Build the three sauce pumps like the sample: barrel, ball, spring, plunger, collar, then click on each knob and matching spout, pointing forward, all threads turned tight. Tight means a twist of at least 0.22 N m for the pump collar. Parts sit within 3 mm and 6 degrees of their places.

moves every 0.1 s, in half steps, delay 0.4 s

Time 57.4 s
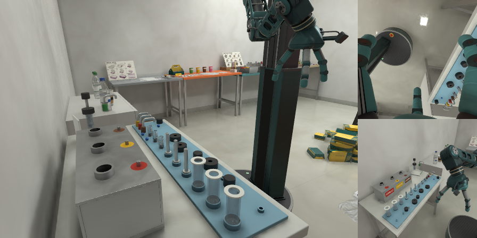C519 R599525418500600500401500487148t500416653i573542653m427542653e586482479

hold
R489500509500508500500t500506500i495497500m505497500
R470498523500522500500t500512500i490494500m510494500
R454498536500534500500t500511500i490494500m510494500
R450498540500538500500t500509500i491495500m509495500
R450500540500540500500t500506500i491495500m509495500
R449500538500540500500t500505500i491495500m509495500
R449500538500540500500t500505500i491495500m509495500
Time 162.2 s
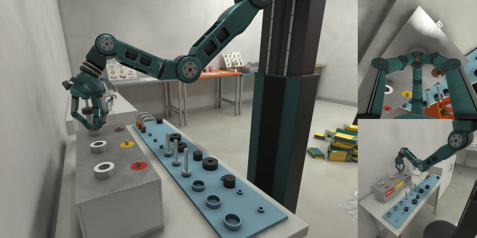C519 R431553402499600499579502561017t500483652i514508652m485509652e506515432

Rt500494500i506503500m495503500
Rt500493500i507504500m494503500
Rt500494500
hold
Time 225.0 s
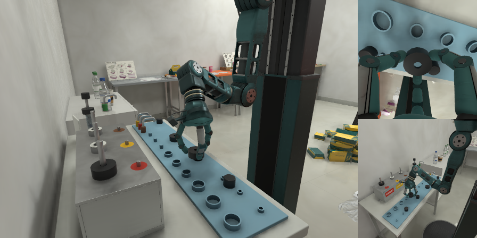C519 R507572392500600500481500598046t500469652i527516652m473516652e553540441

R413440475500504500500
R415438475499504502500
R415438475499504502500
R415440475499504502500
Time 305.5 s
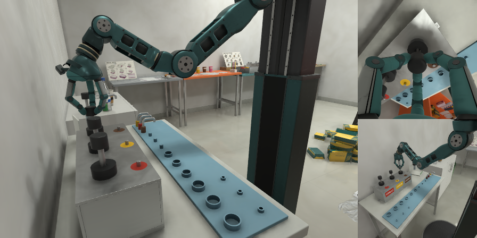C519 R431541402499600501573500568026t500478651i518511651m482510650e503510430

Rt500499500i499500500m501500500
Ri501500500m499500500
Rt500499500
Rt500499500i501500500m499500500
Rt500498500i501501500m499501500
Rt500493500i507504500m494504500
Rt500491501i508505501m492505501
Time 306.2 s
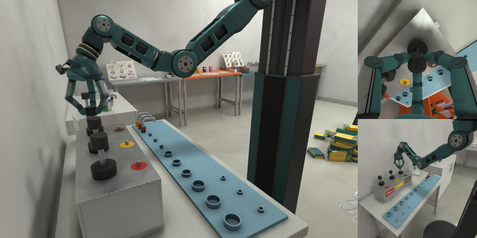C519 R432541402499600501573500568031t500476651i520512651m480512651e503510430

Rt500495501i506503501m494504501
Rm497502501
hold
hold
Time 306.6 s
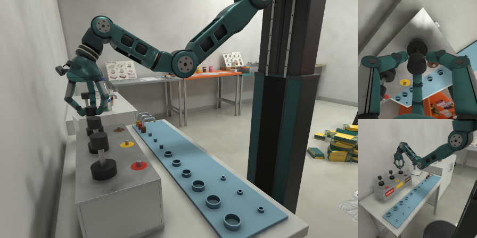C519 R432541402499600501573500568043t500469652i526515652m475514651e503510430

R502474505500498500500t500494500i506503500m494503500
R503448514500496500500
R504440538501494503500t500495500
R508454564500494504500
R511476589500492504500
R513498603500492504500
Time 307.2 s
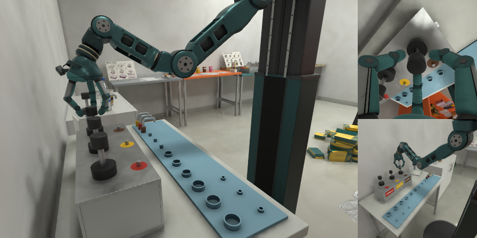C519 R432538403499600501572500569054t500464652i531518652m469518652e502509431

R515510610500490504500
R515514610501490503500
R515514610501492503500
R515514610500492504500
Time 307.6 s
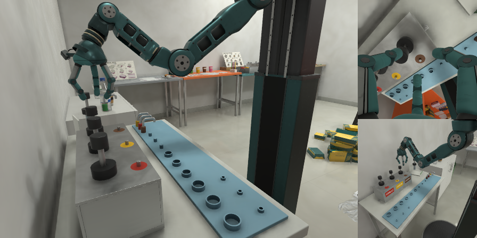C519 R433530417496600501569502573061t500461652i534519652m466519652e502512439

R515514610500490504500
R513514609500490504500
R513520609500492504500
R514526608500492504500
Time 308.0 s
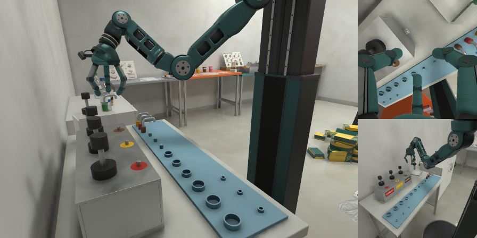C519 R436532437493600501564504577061t500461652i534519652m466519652e504515449

R514540601501492503500
R513554594500490504500
R512568585500490504500
R510576580502492505500
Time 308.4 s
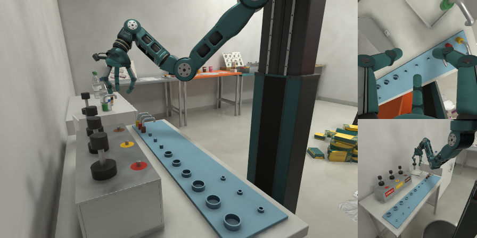C519 R439536462489599500558507581061t500461652i534519652m466519652e509518465

R510578576502492505500
R509578571502492505500
R507568561500492504500
R506558552500494504500
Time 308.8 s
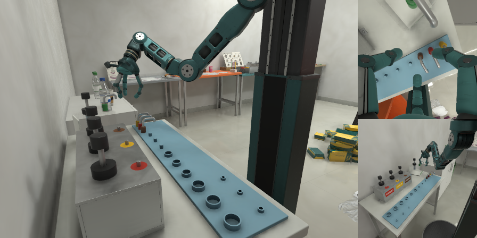C519 R442548481486599499552508585061t500461652i534519652m466519652e515520473

R505542541501496503500
R505530530501496503500
R503514514
R500504504
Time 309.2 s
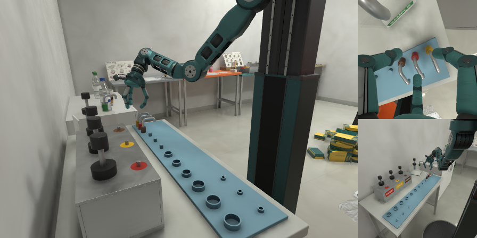C519 R443563495483598499547510588061t500461652i534519652m466519652e518520479

hold
R500500500
R500504500t500502500i498499500m502499500
R504520500t500508500i493496500m506496500
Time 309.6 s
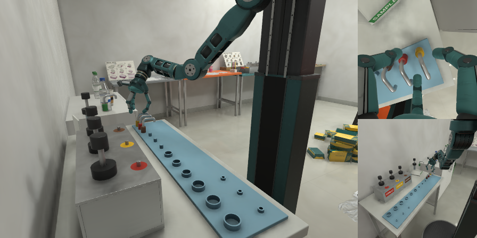C519 R444569500481598498545510589061t500461652i534519652m466519652e518519481

R507538499t500512500i490494500m510494500
R506556500t500512500i490494500m509495500
R501566503t500512500i490494500m510494500
R498560506t500511500i490494500m510494500
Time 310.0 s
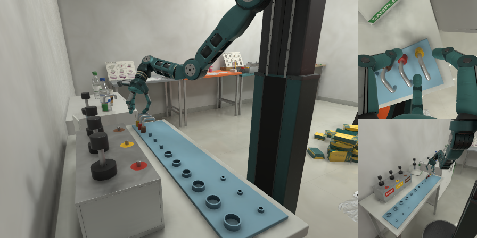C519 R444570500481598499545510589056t500464652i531518652m468518652e518520480

R495544507t500505500i494497500m509495500
R498524506t500504500i495497500m504498500
Rt500501500i499499500m500500499
Rt500507497i493496496m506497497
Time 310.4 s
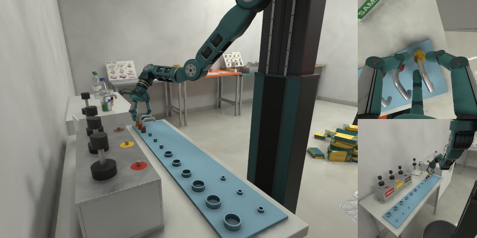C519 R445582500481598499545510589027t500480652i519511653m480511652e518519481

R501502498t500512494i486492492m512493493
Rm512493494
hold
hold
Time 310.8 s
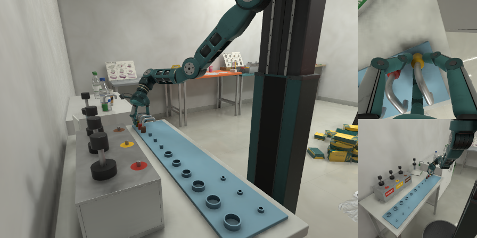C519 R444585501481598499545510589020t500482653i516509653m484509652e517518482

Ri487492493
Rt500511495i486492493m512493494
Ri486491492
Ri486491492
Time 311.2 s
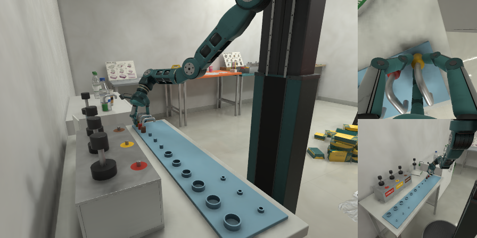C519 R444585501481598499545510589018t500483652i516509652m485509651e517518482

Rt500512495i485491492m513492494
Rt500512494m513492493
Ri485490491m513492493
R500498500t500513494i484490491m514492493
R500480500i484490491m514491492
R500458500i484490491
R500432500t500514493i483489490m515491491
